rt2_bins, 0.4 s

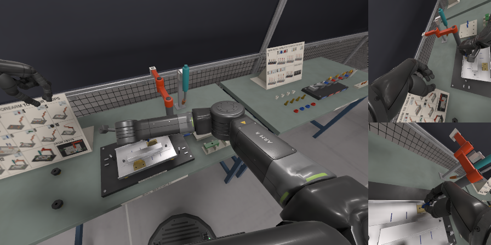R 475 106 106, 8 -2 -100, 96 -26 8, 3, tips 14 38 124, 23 55 125, 6 57 125, -10 43 56, -22 42 51. L 452 360 371, 0 0 -100, -82 57 0, 12, tips 15 -33 125, 24 -60 126, 6 -61 125, -10 -40 66, -22 -39 60. Base. Head -9 47. Camera 72 -9 615, 67 -11 -73, -15 -99 0

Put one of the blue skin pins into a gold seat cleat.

0 125 131 123 117 117 128 255 128 128 128 128 128 128 128 128 128 128 128 128 128 128 128 128 128 128 128 128 128 222 128 128 128 128 128 128 128 128 128 128 128 128 128 128 128 128 128 128 128 128
